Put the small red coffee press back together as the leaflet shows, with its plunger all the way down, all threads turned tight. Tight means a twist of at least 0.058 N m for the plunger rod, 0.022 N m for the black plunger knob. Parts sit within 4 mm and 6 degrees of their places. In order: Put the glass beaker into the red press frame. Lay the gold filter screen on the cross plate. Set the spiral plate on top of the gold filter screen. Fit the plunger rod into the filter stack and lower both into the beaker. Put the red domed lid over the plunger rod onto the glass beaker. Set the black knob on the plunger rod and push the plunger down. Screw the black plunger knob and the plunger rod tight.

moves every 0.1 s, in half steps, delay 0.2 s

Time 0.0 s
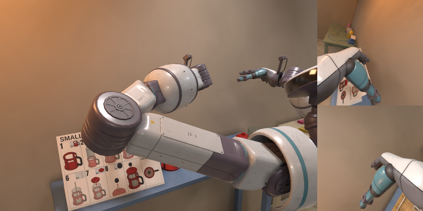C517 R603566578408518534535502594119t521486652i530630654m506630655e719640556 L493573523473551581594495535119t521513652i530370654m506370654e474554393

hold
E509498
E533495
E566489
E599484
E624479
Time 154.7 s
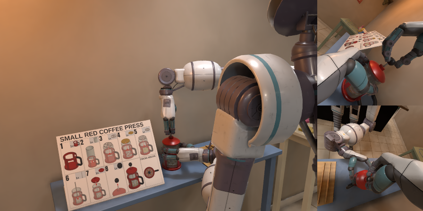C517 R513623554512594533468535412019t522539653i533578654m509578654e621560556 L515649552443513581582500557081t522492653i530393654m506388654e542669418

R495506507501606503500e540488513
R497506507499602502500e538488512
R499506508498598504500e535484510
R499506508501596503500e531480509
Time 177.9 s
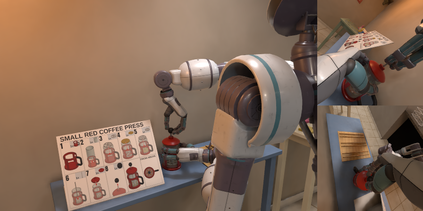C517 R513623554467594510590534472019t522539653i533577654m509580655e614553554 L515649552443513581582500557081t522491653i530393655m506388655e542668418

R499504497500550500500
R497508497500600500500e503524499
R498508495500620500500t501517495i499493498e507524503
R497508497500622500500t501520493i499492497m500489496e517522505
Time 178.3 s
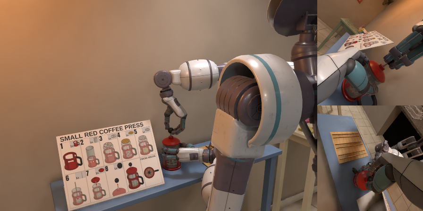C517 R513623554473594521575535443019t522539653i533577654m508579654e614555554 L515649552443513581582500557081t522491653i530393655m506388655e542668418

R494506498497620501500t501523493i499491497m500488496e523520508
R493506501497618501500t502524492
R493506501497614501500m500487495e534510512
R494506504499612502500i498491497
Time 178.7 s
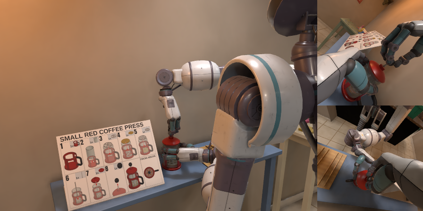C517 R513624554499594535504535406018t522539653i534576654m509579654e618558555 L514649552443513581582500557081t522491653i530393655m506388655e542669418

R494506504499608502500e540496513
R495506507499606502500
R497506507499602502500e538486512
R497506507499600502500e537482511 Lt502481499m499505500
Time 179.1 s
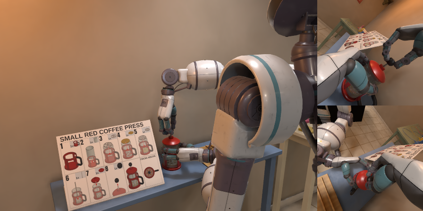C517 R513624553524594525436535432018t522539653i533576654m509579654e625557558 L515649552443513581582500557081t521491653i530393655m506388655e542668418

R499506508501598503500e533478510
R499506508501596503500e527478507
R501506509501594503500e521476507
R501506507499594502500e517492505
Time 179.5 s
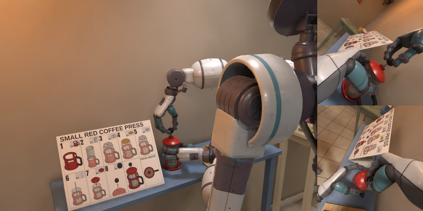C517 R513624554535594503407535491018t522539653i533576654m510579654e631552559 L515649552443513581582500557081t522491653i530393655m506388655e542668418

R503506508500596500500
R503506508500598500500
R503506508502600501500
R506506507503600499500e490488498
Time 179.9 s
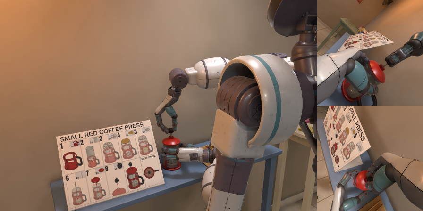C517 R513624554528594480423535553018t522539653i533576654m510579654e633550560 L515649552443513581582500557081t522491653i530393655m505388655e542669418

R507506505501602498500e478488495
R505506504501606498500e475494494
R507506503501610498500
R508506501501614498500e465508490
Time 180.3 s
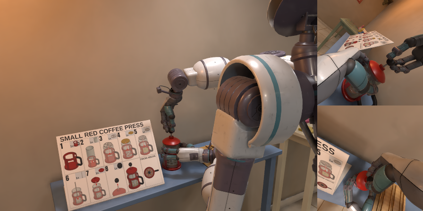C517 R513624554507594466480535592018t522539653i533576654m510579654e629548559 L515649552443513581582500557081t522491653i530393655m505388655e542669418

R506506501501608498500t501518494i499494498m499490496e463510489
R504502500502568496500t500506498i500498499m500497499
R504500500502526496500t500499500i500501500m500501500
R502498501
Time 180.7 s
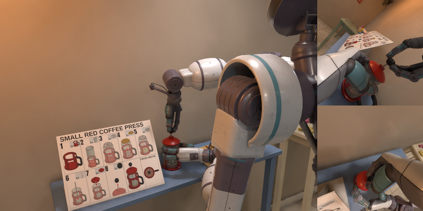C517 R513624554483594470544535583019t522538653i534576654m509579654e624550558 L515649552443513581582500557081t522491653i530393655m505388655e542669418

R502498501501492498500i500501500m500501500
R497498501500452500500t500500499i500501500m500501500
R495500502500410500500t500498500i500503500m500503500e529488508
R495500502502390501500t500496500i500505500m500505500
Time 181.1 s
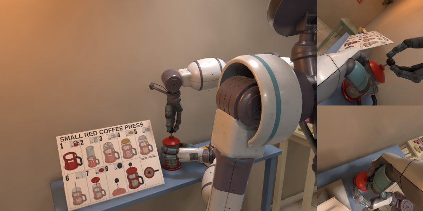C517 R513623554487594468534534587023t522537653i534578654m509581654e625550558 L514649552443513581582500557081t522491653i530393655m505388655e542669418

R494498499502388501500t500496500i500503500m500503500e531480509
R493500497499390502500m500501500e525482506
R494498498499394502500i500501500e524494506
R494498498499398502500i500502501
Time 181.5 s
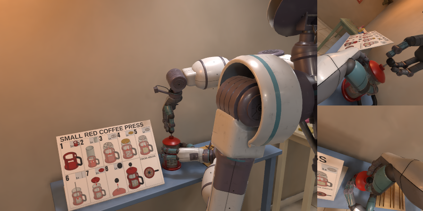C517 R513623554515594469461534586031t521533653i534582654m509585654e630546559 L515649552443513581582500557081t522491653i530393655m505388655e542669418

R495502496499400502500e514520504
R497500497499402502500t500499501i500502501
R498500495499404502500
R499502493499406502500e494526498
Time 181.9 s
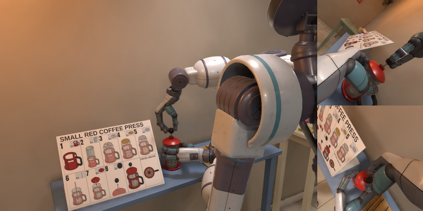C517 R513623554532594487414534537032t521532653i534584655m509585654e632549560 L514649552443513581582500557081t522491653i530393655m505388655e542669418

R501500494500406500500
R501498494500404500500
R502504494500404500500e476526494
R504502495500400500500
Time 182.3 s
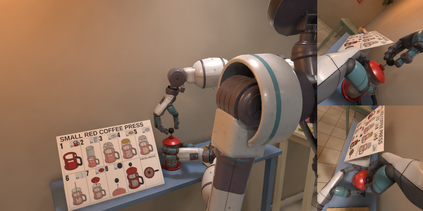C517 R513623554533594511410534473033t521531654i534584655m509585654e630555559 L515649552443513581582500557081t522491653i530393655m505388655e542668418

R504500495501396498500
R504500495501394498500
R506500496501392498500
R508500497501390498500
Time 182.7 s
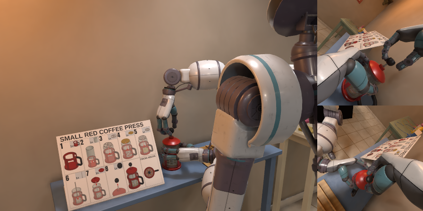C517 R513623554516594530452534419033t521531654i534584655m509585654e624559557 L514649552443513581582500558081t522491653i530393655m505388655e542669418

R507500499501388498500e460494487
R507500503502384496500t500502500i500498500m500498500 Lt500481499i500514500m500505500
R507500503503382497500t500504499e472480490
R507500505503380497500t501509498i500496499m499497499e481476494
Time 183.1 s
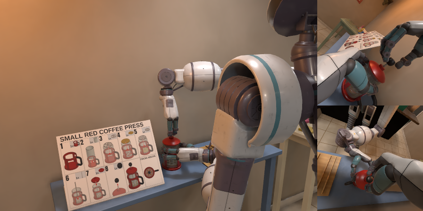C517 R513623554489594532527534410032t521532654i534584655m509585654e617560555 L515649552443513581582500558081t522491653i530393655m505388655e542669418

R506498507503378499500t500503500i500497500m500497500e488472497
R506500507503390497500t500502500i500495500m500495500e494476499
R504498506503434497500t499496501e498482499
R502500501501476498500i500495500m499500500
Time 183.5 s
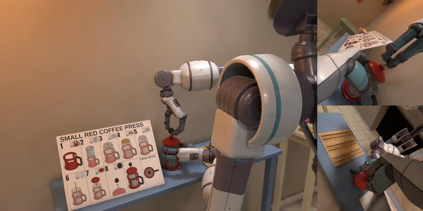C517 R513623554468594513586535462024t522536653i534580655m509581654e615555554 L515649552443513581582500557081t521491653i530393655m506388655e543668418

Ri500494500m500502500
Ri500494500
Rt500506499i499498499m500497499
Rt501511497i499497498m500494498
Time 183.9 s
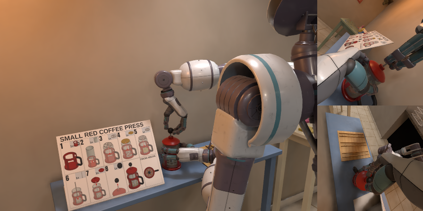C517 R514623554467594510589534472024t521533653i534575655m509581654e615555554 L515649552443513581582500558081t521491653i530392655m506388655e542668418

Rt501513497i499496498m500493498
Rt501512497i499494498
Rt501513497i499493498m499493498
Rt501516496i499492497m499492497
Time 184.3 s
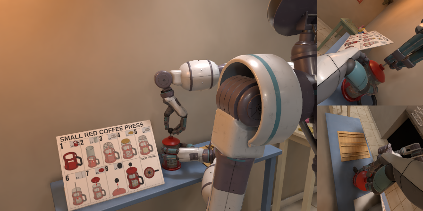C517 R514623554467594510589534471019t521537653i534574654m509579654e615555554 L515649552443513581582500557081t521491653i530393655m506388655e542668418

hold
R500502500502510501500t501516496i499492498m500491497
R499506497500554500500
R498510495500598500500e504526500
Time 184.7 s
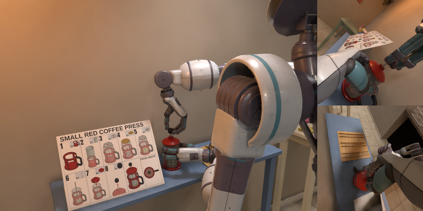C517 R514623554467594512589535469018t521538653i534573654m509578654e615555554 L515649552443513581582500557081t521491653i530393655m506388655e542668418

R497510492500618500500t502519494i498492497m500490496e507524503
R494510493498622499500t502522493i498492497m499489496e516524504
R493510497497620501500t503525492i498491497m499488496e521522507
R492510499497618501500e529516508
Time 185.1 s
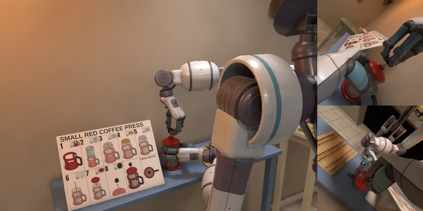C517 R514624553485594532541535416017t521537653i534572654m509578654e616559555 L515649552443513581582500557081t521491653i530393655m506388655e542669418

R492510499499614502500e533514510
R490510502499612502500m500488495e537510511
R490508502499610502500e538504512
R493508506499608502500e538498512
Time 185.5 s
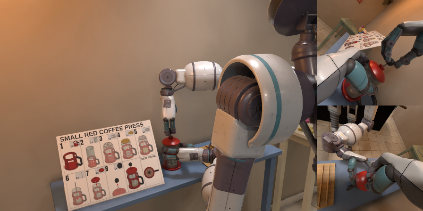C517 R513624552513594533465535413017t521537653i534572654m508577654e622561556 L515649552443513581582500557081t521491653i530393655m506388655e542668418

R493508506499606502500e538492512
R494508508499602502500e535488510
R497508507499598502500e531484509
R499508508499598502500e527482507
